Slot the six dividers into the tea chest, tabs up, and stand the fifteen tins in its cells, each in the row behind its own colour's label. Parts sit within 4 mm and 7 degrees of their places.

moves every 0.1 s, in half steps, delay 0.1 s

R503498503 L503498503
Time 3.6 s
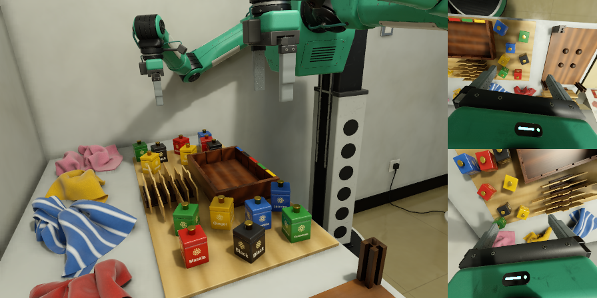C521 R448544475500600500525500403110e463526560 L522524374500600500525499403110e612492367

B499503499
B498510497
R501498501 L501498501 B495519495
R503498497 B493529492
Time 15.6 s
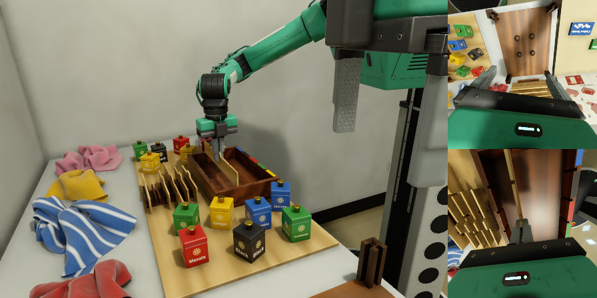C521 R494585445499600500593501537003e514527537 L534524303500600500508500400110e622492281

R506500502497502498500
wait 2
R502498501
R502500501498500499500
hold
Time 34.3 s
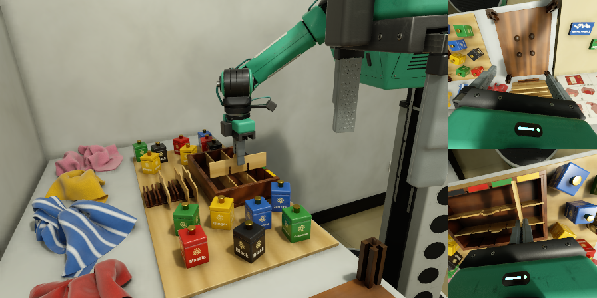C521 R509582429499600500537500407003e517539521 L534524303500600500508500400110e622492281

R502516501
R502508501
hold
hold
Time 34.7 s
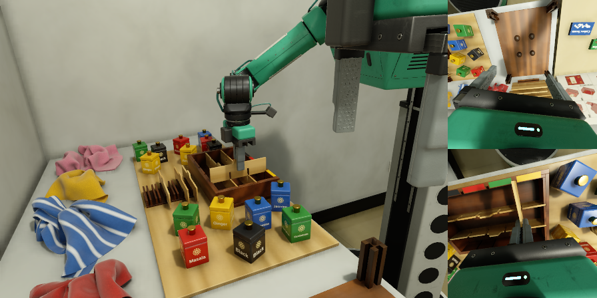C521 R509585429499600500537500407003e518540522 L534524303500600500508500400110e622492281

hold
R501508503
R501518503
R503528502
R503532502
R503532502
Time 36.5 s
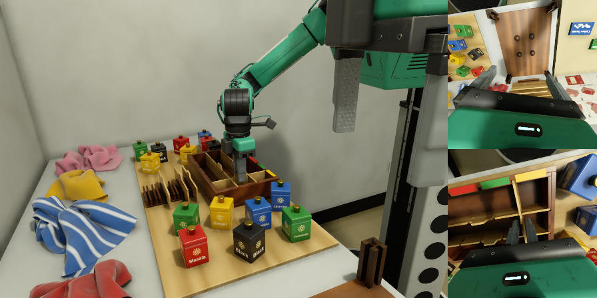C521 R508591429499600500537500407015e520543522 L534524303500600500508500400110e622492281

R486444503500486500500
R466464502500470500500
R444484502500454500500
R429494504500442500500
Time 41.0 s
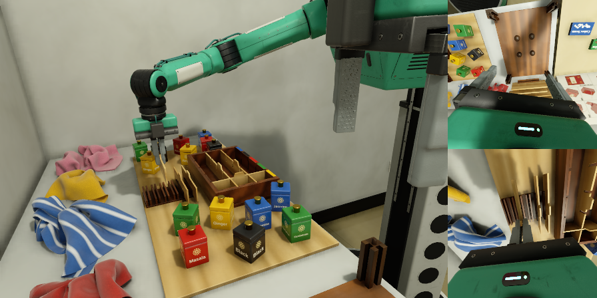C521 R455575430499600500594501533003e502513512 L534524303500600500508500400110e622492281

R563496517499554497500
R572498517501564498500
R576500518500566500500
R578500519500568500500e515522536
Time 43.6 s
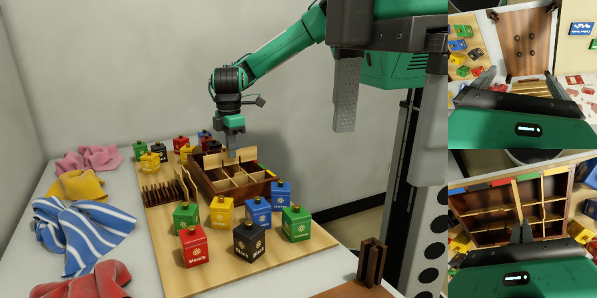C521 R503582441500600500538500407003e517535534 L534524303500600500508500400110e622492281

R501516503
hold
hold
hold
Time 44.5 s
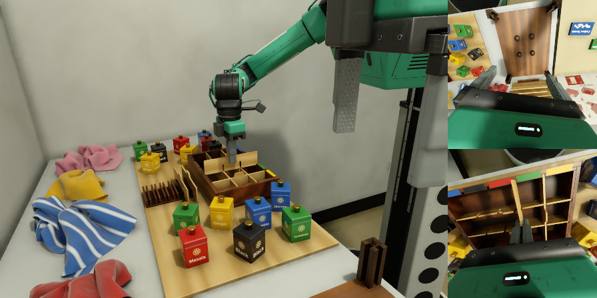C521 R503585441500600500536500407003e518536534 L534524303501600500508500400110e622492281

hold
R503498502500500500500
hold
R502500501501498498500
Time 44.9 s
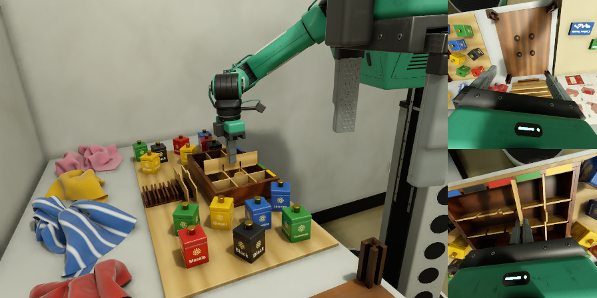C521 R503585441500600500536500407003e518536534 L534524303500600500508500400110e622492281

R503500499502498497500
hold
hold
hold
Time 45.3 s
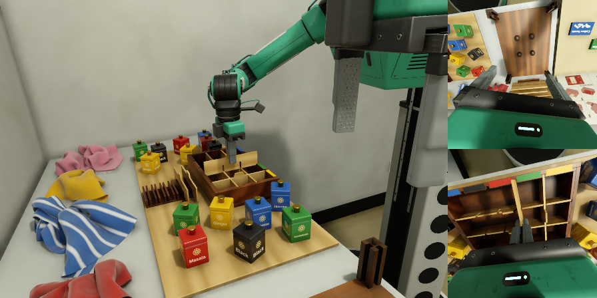C521 R503585441501600501537500407003e518536533 L534524303500600500508500400110e622492281

R503508502
R503518502
R502528501
R502532501
R502532501
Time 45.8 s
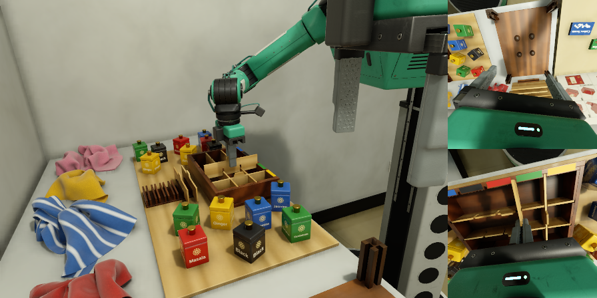C521 R503590441502600501537500407003e519538533 L534524303500600500508500400110e622492281

R502526501
R502516501
R502510501500500500512
hold
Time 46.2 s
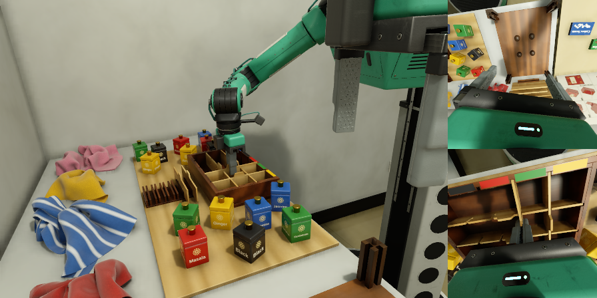C521 R503595441502600501537500407004e520540533 L534524303500600500508500400110e622492281

R502502501
R501500503
hold
hold
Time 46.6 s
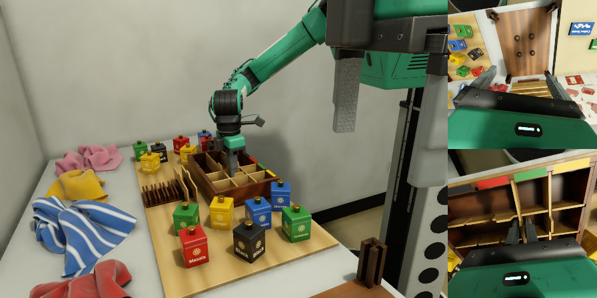C521 R503595441502600501537500407015e521540533 L534524303500600500508500400110e622492281

R502492501
R502468501
R500446500499498502500
R496438502499494502500
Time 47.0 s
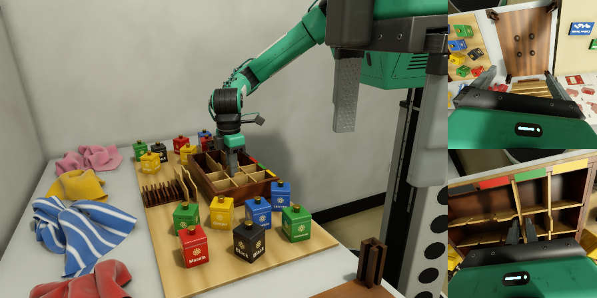C521 R503591441502600501537500407015e519538533 L534524303500600500508500400110e622492281

R490446501500486500500
R476464497500470500500e475466491
R461484494500454500500
R452496493500442500500
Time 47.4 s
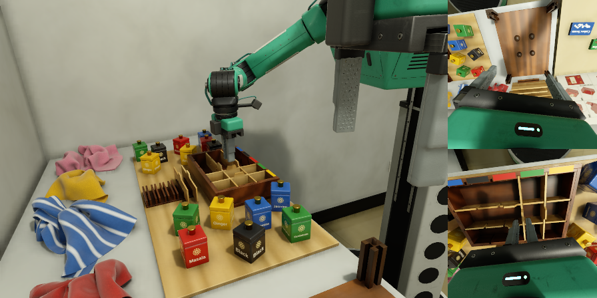C521 R501582441501600501548500412015e516533532 L534524303500600500508500400110e622492281

R448498493498434499500
R443498492497432501500
R443498492499432502500
R446498492499432502500
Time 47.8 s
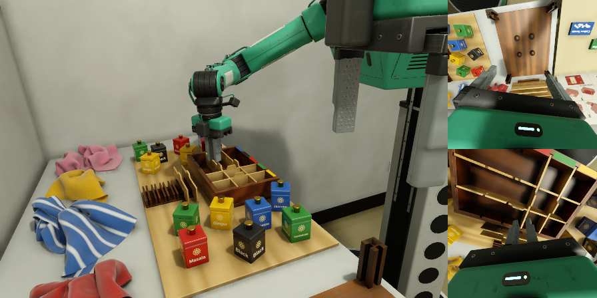C521 R488582438501600501585500448015e510525528 L534524303500600500508499400110e622492281

R444498491497432501500
R443498492497432501500
R445498493499432502500
R449498494499436502500e482474472
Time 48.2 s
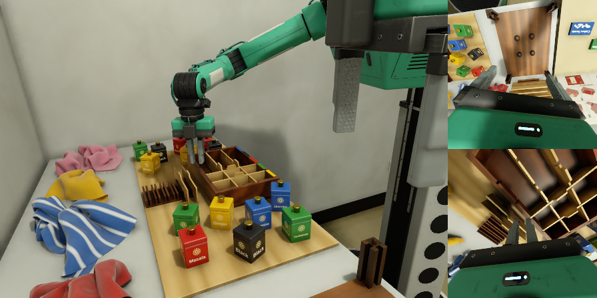C521 R476582436500600500600500495015e507520524 L534524303500600500508499400110e622492281

R457500494500444500500e486476474
R465504495499456502500
R476512497497468501500
R487514499497482501500
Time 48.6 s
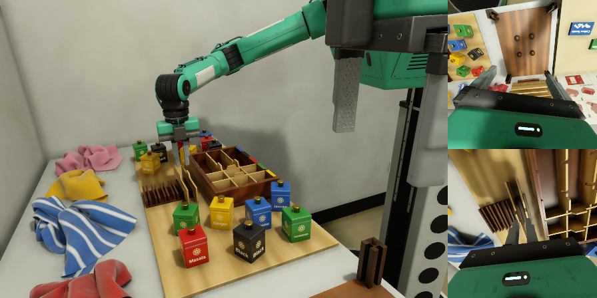C521 R467583434500600500595500532015e505517519 L534524303500600500508500400110e622492281

R496514502500492500500
R501512503
R502508501
R502504501
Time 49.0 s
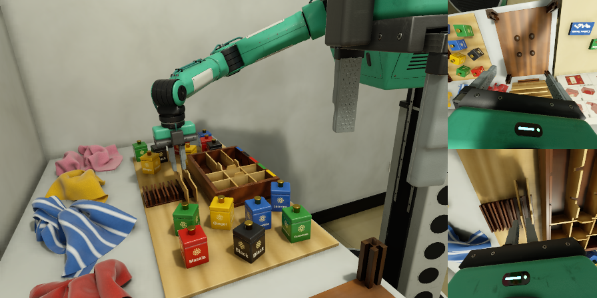C521 R465586434500600500593500538015e505518518 L534524303500600500508500400110e622492281

hold
hold
hold
R501508503
R501520503499500502500
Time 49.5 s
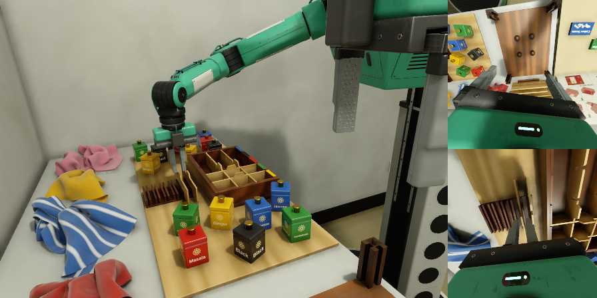C521 R465587434500600500593500538015e505519518 L534524303500600500508500400110e622492281

R501536503
R501542503
R501536503
R502522501500500500485
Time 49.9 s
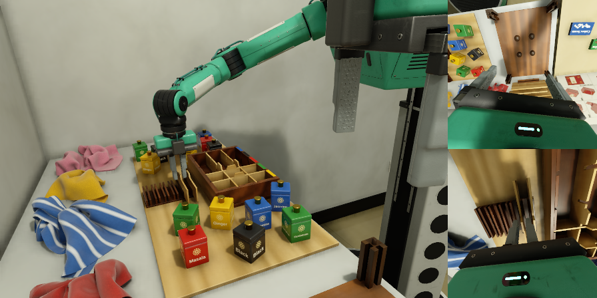C521 R465595434500600500593500538015e507523517 L534524303500600500508500400110e622492281

R502508501
hold
hold
hold
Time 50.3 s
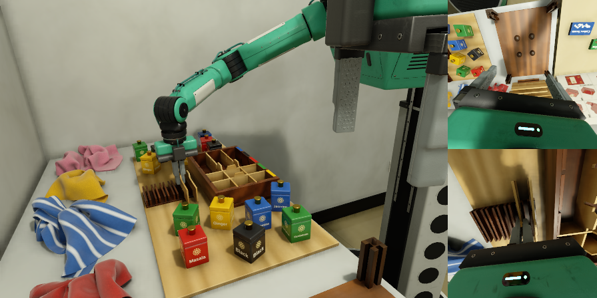C521 R465597434500600500593500538003e507523517 L534524303500600500508500400110e622492281

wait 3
R502496501
R502484501
R501464503
R501432503
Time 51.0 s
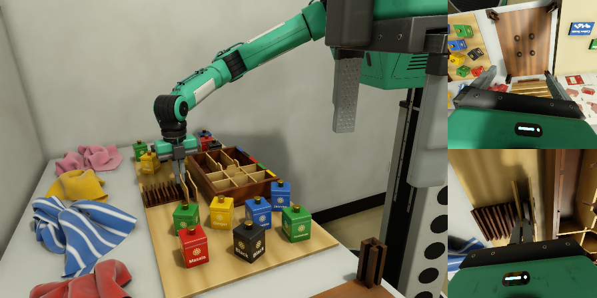C521 R465593434500600500593500538003e507522517 L534524303500600500508500400110e622492281

R501410503e484456511
R503412502500502500500
R508430505500506500500
R519458512500522500500
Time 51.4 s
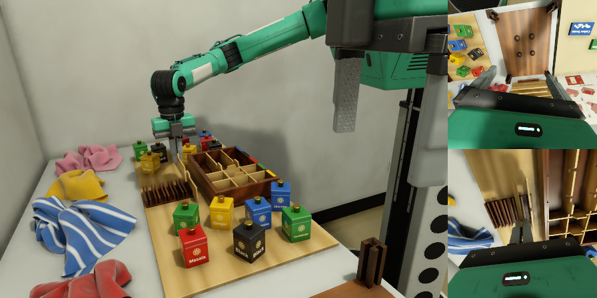C521 R466577435499600499593501536003e504514521 L534524303500600500508500400110e622492281

R530482519500538500500
R542496524500554500500
R550498530500564500500
R553498532501568498500e517516540
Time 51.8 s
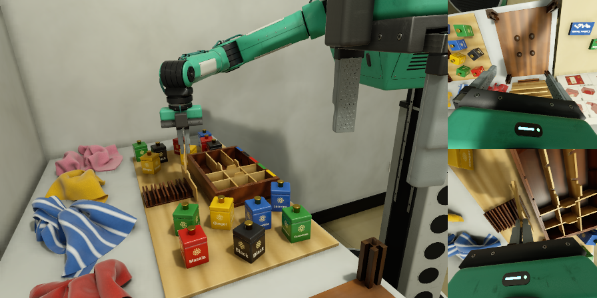C521 R472574438499600500600501506003e505515525 L534524303500600500508500400110e622492281

R553498532499568497500e517514537
R552498531500568500500
R552500531500568500500
R553500532500568500500
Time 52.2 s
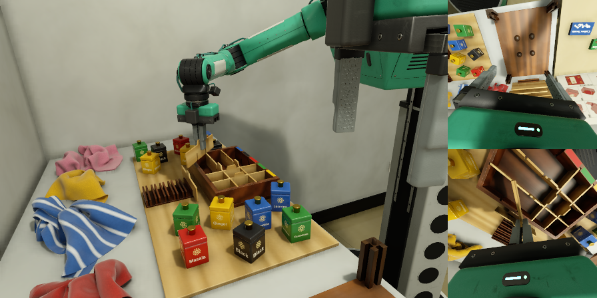C521 R484574445499600500588501452003e510520536 L534524303500600500508500400110e622492281

R552498531500568500500
R550498530500564500500
R547500527501558498500
R538504522498548499500
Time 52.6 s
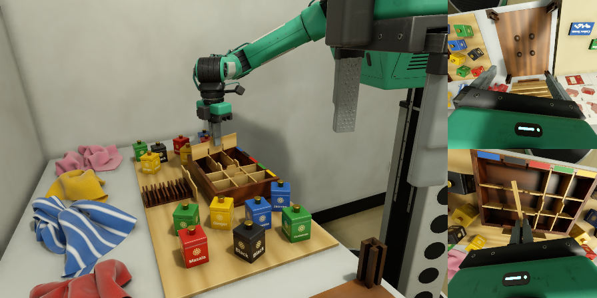C521 R494574451499600500556501417003e516525543 L534524303500600500508500400110e622492281

R529508518500538500500
R520510513500526500500
R512510508500514500500
R507508504500506500500
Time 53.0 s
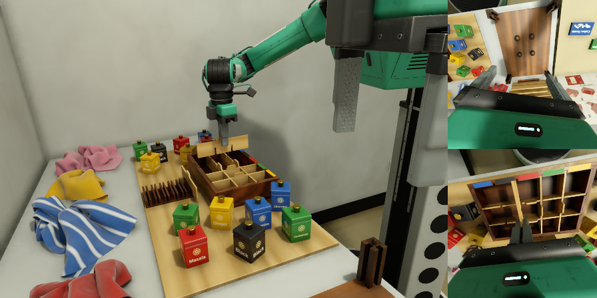C521 R498576454499600500538500408003e519528545 L534524303500600500508500400110e622492281

R503504502
hold
R502500501
hold
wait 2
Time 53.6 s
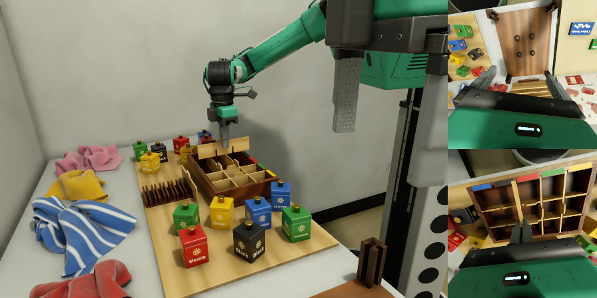C521 R499577454499600500538500407003e519529545 L534524303500600500508500400110e622492281

R501506503
R501516503e500500500
R501526503
R501530503
R503526502
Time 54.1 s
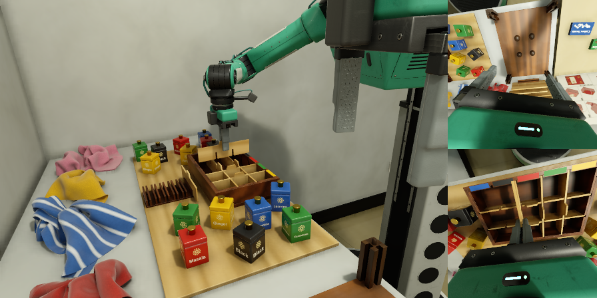C521 R498582454499600500538501407003e520530545 L534524303500600500508500400110e622492281

R502516501
R501508503
hold
hold
